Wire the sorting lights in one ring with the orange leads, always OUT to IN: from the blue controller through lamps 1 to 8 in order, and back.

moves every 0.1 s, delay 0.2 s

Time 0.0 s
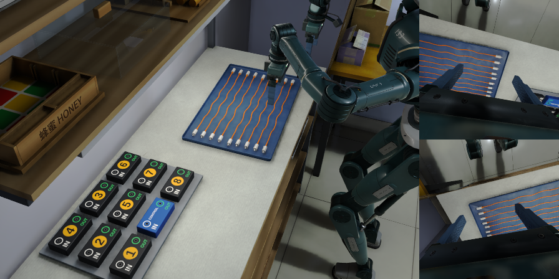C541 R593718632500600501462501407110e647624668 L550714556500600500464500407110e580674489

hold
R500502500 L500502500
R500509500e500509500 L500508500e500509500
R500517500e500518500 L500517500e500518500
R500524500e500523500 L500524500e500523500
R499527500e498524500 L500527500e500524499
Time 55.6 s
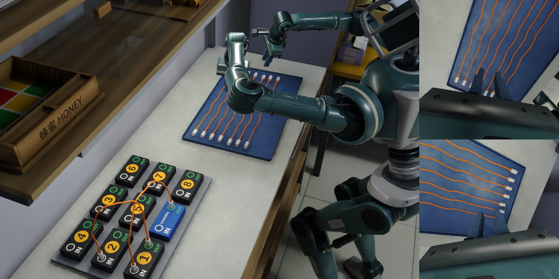C541 R549734638479594528483469593024e635689639 L514734591495599514599506487024e521683508

R513515511506489486500 L512516473486503503500
R512515511506489485500 L511515474485502502500
R511514511506488485500 L510514475485502502500
R511513511506488485500 L509513476485502503500
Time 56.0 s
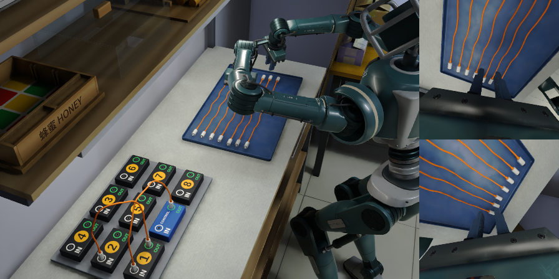C541 R555742644495593536458466584024e633690637 L520742577491599490598507481024e521683508

R511512510506489485500 L508511477486503503500e501497508
R510512509506489485500 L507511478486503503500
R509510509506489486500 L506510480486502503500
R509509510506489486500 L506510481485502503500
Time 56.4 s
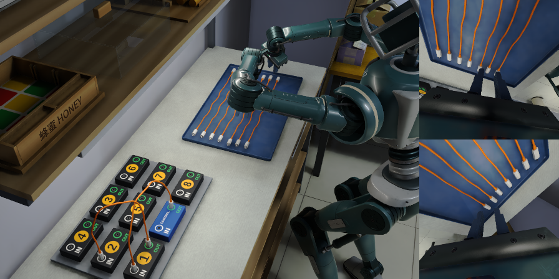C541 R560748648509589545438470572024e630692635 L524747567487594470597506477024e521683510

R508508509506489485500 L506508482485502503500
R508508509506489485500 L505507483486503503500
R507506508506488485500 L504506484486503502500
R507506509506488486500 L503505485486502503500
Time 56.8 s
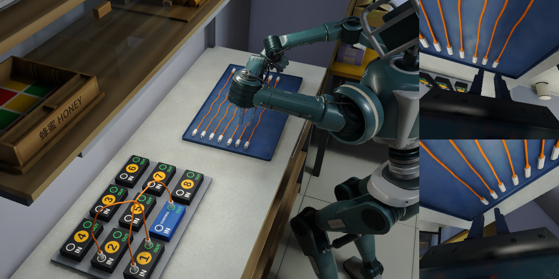C541 R563752652518581556421478558024e628694632 L527751559482585451596505473024e521684515

R506505508506489486500 L502504486486502503500
R505504507506489486500 L501504488486502503500
R504502506505491488500 L500503491488502502500e504500517
R503502505503493491500 L500502493491502502500e504496513
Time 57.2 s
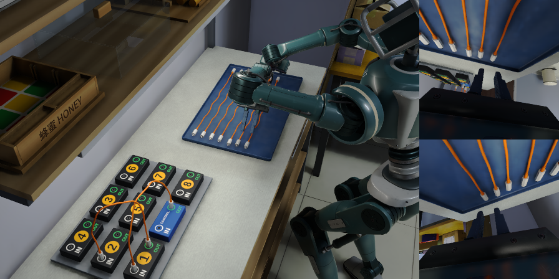C541 R566754656524571567409491542024e626695630 L528753553477572435595502468024e522685521

R503503505502496495500 L500502493495501501500e503495507
R503503505 L500503493e501495500
R502502503 Le500497498
hold
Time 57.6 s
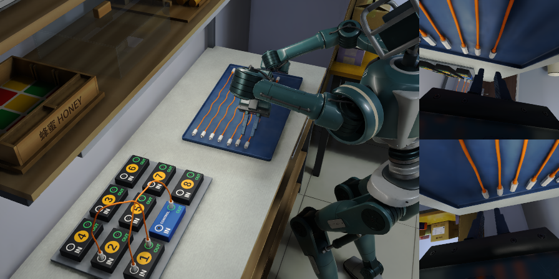C541 R567755658525564572406500533024e625696629 L528754550474564428594500466024e523684527

hold
hold
R499514499 L500515501
R499527498500501500500 L500529503
R499528498 L500529503
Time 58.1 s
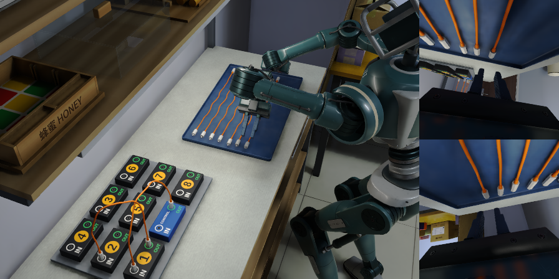C541 R567756659525564572406500533024e625696629 L528755549474564428594500466024e523684526

R499518499 L500519502
R500511500 L500510500
R500507500 L500506500
L500503500
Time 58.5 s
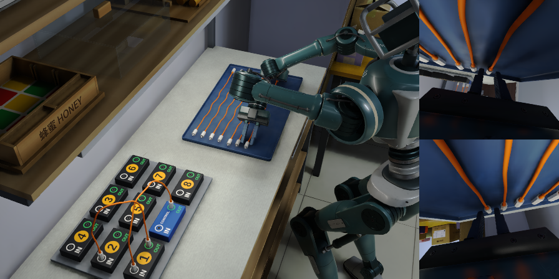C541 R567765658526564572406500534024e623703627 L528765550474564428594500467024e523689530

hold
R500502500500500499476 L500503499500500499476
hold
hold
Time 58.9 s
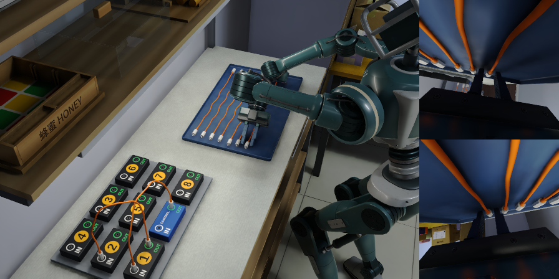C541 R567767658526564572406499534024e623704627 L528766551474564428594501467024e523690531

hold
hold
hold
hold
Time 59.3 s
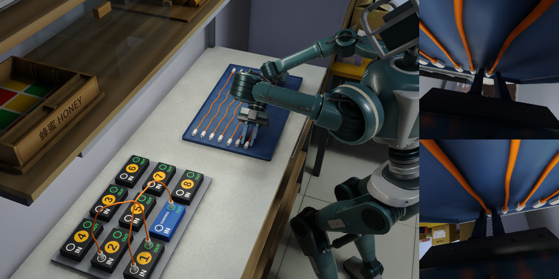C541 R567767658526564573406500534013e623704626 L528766550474564427594500467019e523690531

hold
R500502500499500500500
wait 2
R500484498498502503500 L501485501503500498500
R499467496497505506500 L501469503506500497500
R500462496497509510500 L500464505509499497500
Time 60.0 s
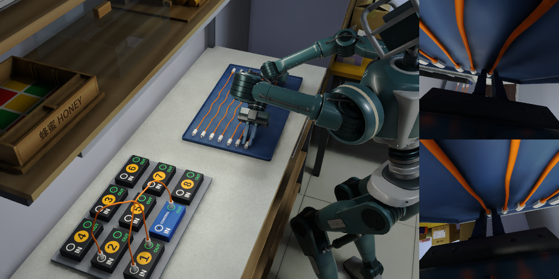C541 R567767658526564572406500534013e623704626 L528766550474564427594500466013e523690531

R501471496497511513500 L500471506511499496500e499481477
R501477499497512515500 L500477510512499496500
R501478503496513515500 L501478514513500496500
R501480507496513515500 L502480518513500496500
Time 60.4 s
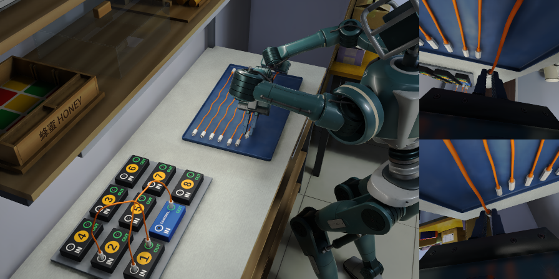C541 R567754657525571566411489544013e626695630 L528754552478574436594500467013e522682522

R502482511496512515500 L502481522513499495500
R503483515496512515500 L503483527513499495500
R503483518496512515500 L503484530513499496500
R503483521496512515500 L504483533513500496500
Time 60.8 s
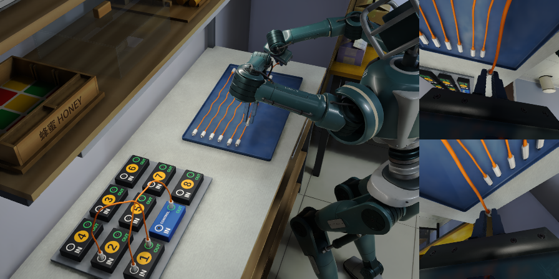C541 R568745659519580557425474561013e632690636 L529745560483586451595501468013e523678516

R503483523496512514500 L504482535513500495500
R504482525496512515500 L504481538513500495500
R504481526496512515500 L505481540513499496500
R504480527496512515500 L506480542513499496500e506492515
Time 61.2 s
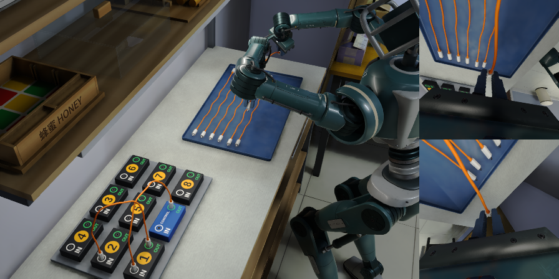C541 R568737668511587548444465575013e639687641 L530737573489594469595501469013e523676517

R503479527496513515500 L506480544513500496500e507492517
R502479526497513515500 L507479546513500496500e507494519
R502479525497512515500 L509480548513499495500e507497522
R502480523496512514500 L510480550513499495500e509497523
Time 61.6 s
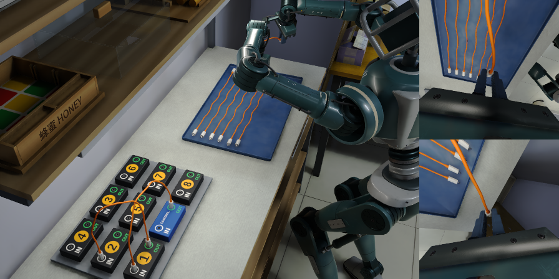C541 R570729679499591541467461586013e645685645 L532729591495599487595501469013e526673524

R501480521496512515500 L511480551514500496500e510497525
R499480518496512515500 L511480551514500496500e511498525
R499480517497512515500 L512481550513499496500
R498483514497512515500 L512483550513499496500
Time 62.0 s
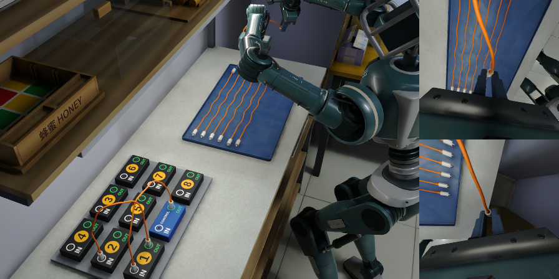C541 R570721688489592537489462592013e648683646 L535721609500600504596501470013e529672534

R498484512496513515500 L513484550514500496500
R497485510496512515500 L512485547514500495500
R496486509496512514500 L511486545514499495500
R495489507496512514500 L511488544513499496500
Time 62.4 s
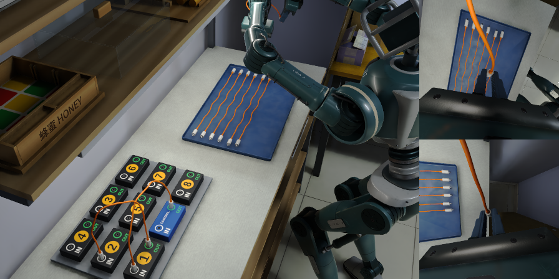C541 R569712695473590534517469594013e652681648 L540712634507596525596501471013e535672546

R494490506496513515500 L510490541513500496500
R494491503497513515500 L509491536514500496500
R493492500497512515500 L508492531514499496500
R494494497496512515500 L507494525513499496500
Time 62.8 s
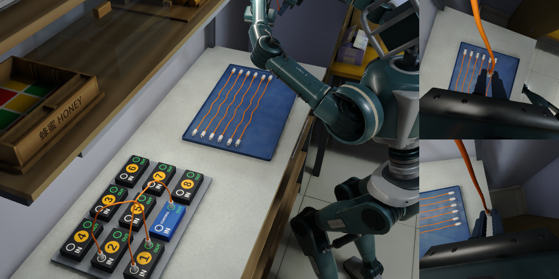C541 R567707698460585534539482590013e655681649 L545707652513589543596500472013e541675555

R495496495496511514500 L506496519512500495500
R497498496498507509500 L503498510508500497500
hold
hold
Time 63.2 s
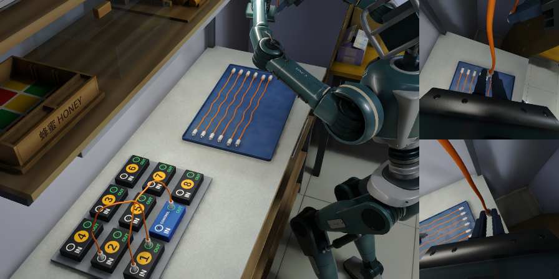C541 R564704697449578537557498582013e661683652 L547704664517579559596500472013e541678558

hold
R500501500
L500500500
hold
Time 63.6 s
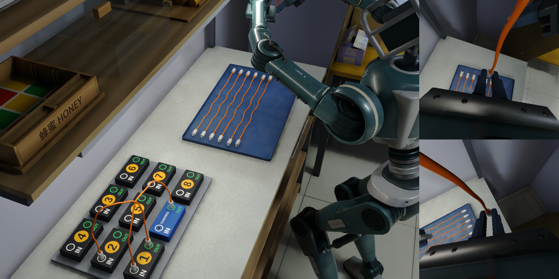C541 R564704697447576538558500581013e662684653 L548704664518577562596500472013e540679557

hold
R499501500
hold
R500500500
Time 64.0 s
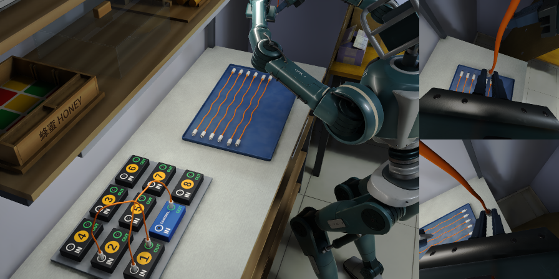C541 R564704697448576538558500581013e662684653 L548704664518577562596500473013e541679557

hold
B499501501
B498504504
B496509508
B494515513
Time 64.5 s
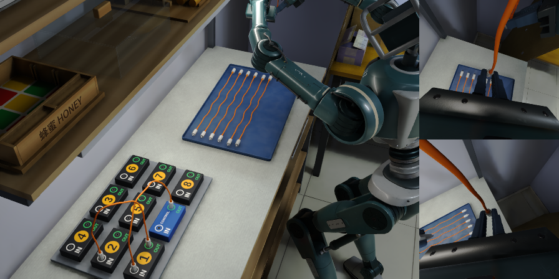C541 R563704696447576537558500581013e662684652 L547704664517577562596500473013e541679557

B492519517
B490523521
B488527524
B486531527
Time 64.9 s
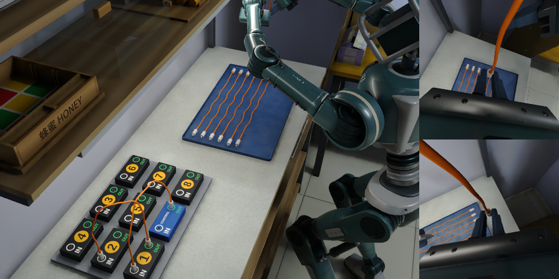C541 R555704688446576536555500583013e655684648 L540704655515577562597500476013e537679548

B485533530
B484535532
B484536533
B483537533
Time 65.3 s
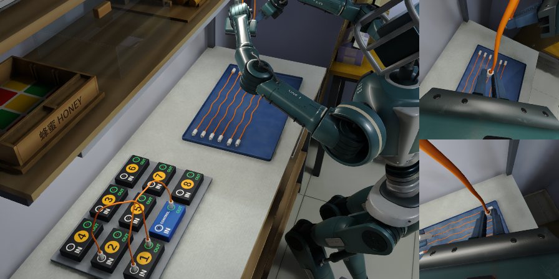C541 R535704665443576531548500588013e640684635 L523704631510577563599500485013e530679527

B483537534
B483537534
B484536533
B484535531
